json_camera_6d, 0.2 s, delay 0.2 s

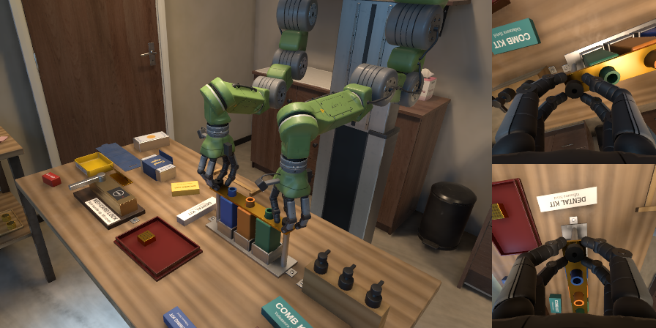R -80 50 1022, -3 88 47, 75 -29 60, 22, tips 18 -19 147, 18 19 146, -18 19 147, -18 -18 147. L 101 139 863, -2 88 47, -39 -44 81, 21, tips 18 19 147, 18 -19 147, -18 -18 147, -18 19 147. Base. Camera 1496, 3 -88 -47
{"right": {"position": [-0.080, 0.050, 1.022], "rotation": [-0.662, -0.368, 0.653, 0.749, -0.289, 0.596], "gripper": 0.022, "thumb": [0.018, -0.019, 0.147], "index": [0.018, 0.019, 0.146], "middle": [-0.018, 0.019, 0.147], "ring": [-0.018, -0.018, 0.147]}, "left": {"position": [0.101, 0.139, 0.863], "rotation": [-0.921, 0.164, -0.354, -0.389, -0.443, 0.808], "gripper": 0.021, "thumb": [0.018, 0.019, 0.147], "index": [0.018, -0.019, 0.147], "middle": [-0.018, -0.018, 0.147], "ring": [-0.018, 0.019, 0.147]}, "base": [0.000, 0.000, 0.000]}

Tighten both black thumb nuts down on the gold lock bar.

{"right": {"position": [-0.080, 0.049, 1.022], "rotation": [-0.999, -0.011, -0.039, -0.029, -0.468, 0.883], "gripper": 0.022, "thumb": [0.018, -0.019, 0.147], "index": [0.018, 0.019, 0.147], "middle": [-0.018, 0.019, 0.146], "ring": [-0.018, -0.018, 0.147]}, "left": {"position": [0.102, 0.138, 0.864], "rotation": [-0.301, 0.443, -0.845, -0.954, -0.159, 0.256], "gripper": 0.022, "thumb": [0.019, 0.019, 0.147], "index": [0.018, -0.019, 0.147], "middle": [-0.018, -0.018, 0.147], "ring": [-0.018, 0.019, 0.146]}, "base": [0.000, 0.000, 0.000]}
